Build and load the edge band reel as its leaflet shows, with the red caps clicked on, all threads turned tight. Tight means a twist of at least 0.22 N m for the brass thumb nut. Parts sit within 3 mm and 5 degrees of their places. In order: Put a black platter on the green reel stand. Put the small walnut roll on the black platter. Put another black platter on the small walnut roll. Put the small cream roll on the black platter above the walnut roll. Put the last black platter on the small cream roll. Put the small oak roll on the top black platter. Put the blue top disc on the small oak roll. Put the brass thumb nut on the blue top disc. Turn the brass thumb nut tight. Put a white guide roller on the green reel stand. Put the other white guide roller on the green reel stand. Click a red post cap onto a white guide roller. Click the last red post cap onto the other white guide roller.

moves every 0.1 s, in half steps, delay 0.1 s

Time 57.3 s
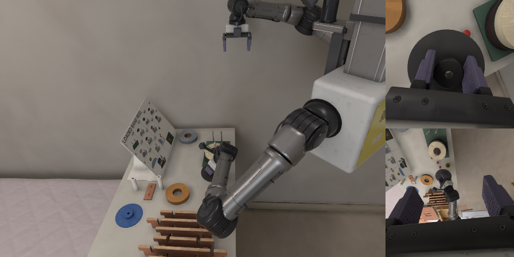C536 R537605542495600496599505490094e617584549 L498717478463585537571500570043e498678383

L507444590500514500500
L510462595500514500500
L510484600500514500500
L509502601500514500500
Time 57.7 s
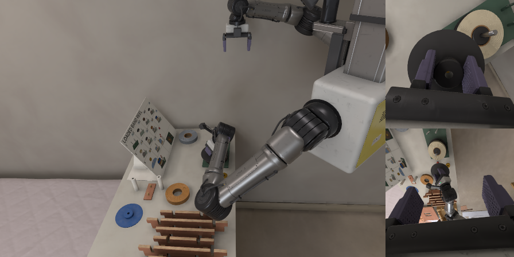C536 R537605542495600496599505490094e617584549 L499706498467585541578500562043e497683403

L509512598503514501500
L509514582503510501500
L507512558500508500500
L504508532500504500500
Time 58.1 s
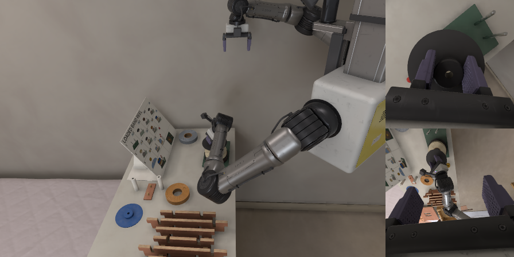C536 R537605542495600496599505490094e617584549 L502709517471585544583500555043e500685419

L500502512
hold
hold
hold
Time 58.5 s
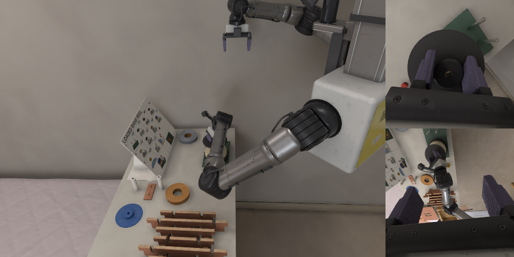C536 R537605542495600496599505490094e617584549 L502709520471585544584500554043e500685420

L500506500
L500510500e508508498
L500510500
L500508500
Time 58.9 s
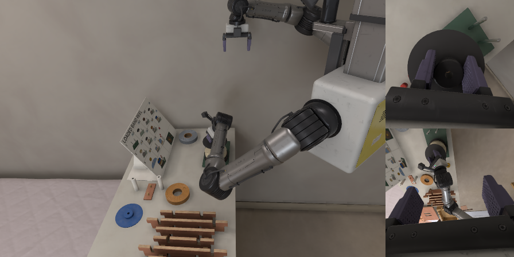C536 R537605542495600496599505490094e617584549 L502711520471585544584500554043e501686420

L500506500
L500506500
L500506500
L500504500
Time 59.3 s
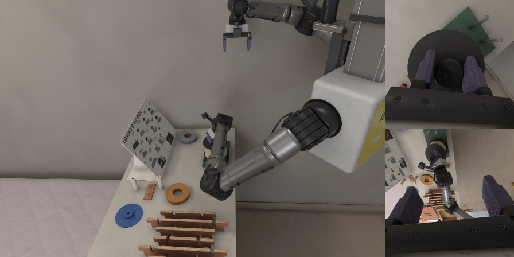C536 R537605542495600496599505490094e617584549 L502712520471585544584500554043e501687420

L500502500
hold
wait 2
L500510500
L500522500
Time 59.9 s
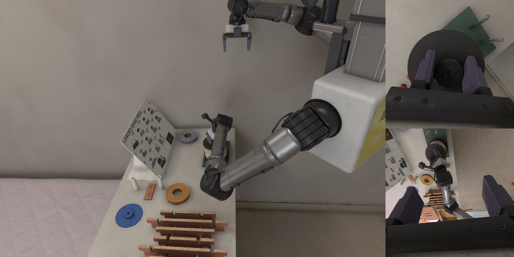C536 R537605542495600496599505490094e617584549 L502713520471585544584500554043e502687420

L502528499
L502524499
L500514500
hold
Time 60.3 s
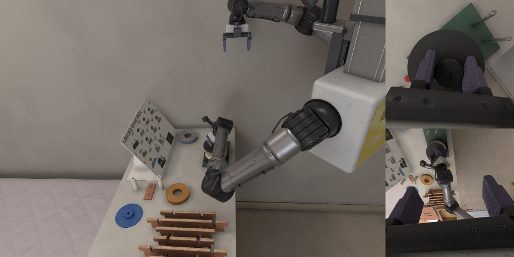C536 R537605542495600496599505490094e617584549 L502718520471585544584500554043e503688419

hold
hold
L500510500
L500522500
L500530500
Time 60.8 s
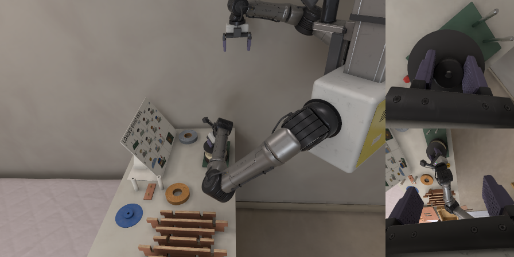C536 R537605542495600496599505490094e617584549 L502719520471585544584500554043e503689419

L500528500
L500520500
L500510500
L499504498
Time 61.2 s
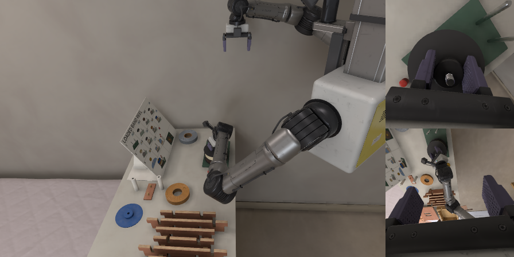C536 R537605542495600496599505490094e617584549 L502725520471585544584500554043e504690418

hold
hold
hold
L500502500500500500510
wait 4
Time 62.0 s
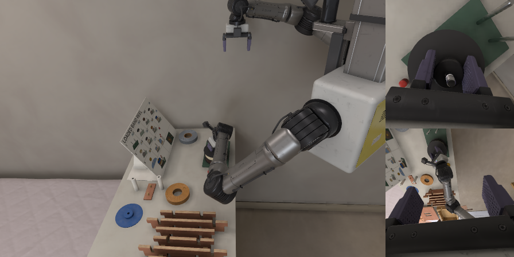C536 R537605542495600496599505490094e617584549 L502725520471585544584500554049e504690418

hold
L502496499
L505488493
L509478479
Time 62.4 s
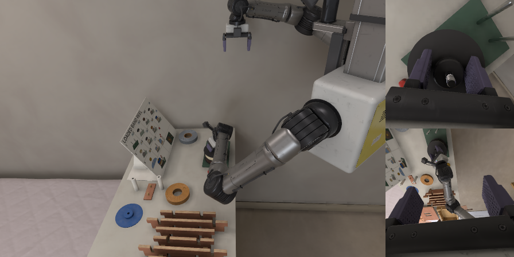C536 R537605542495600496599505490094e617584549 L502725520471585544584500554053e504690418

L513466465500498500500
L511462446503492501500e493496456
L505462428503486501500e493496439
L494470416503482501500e492490429
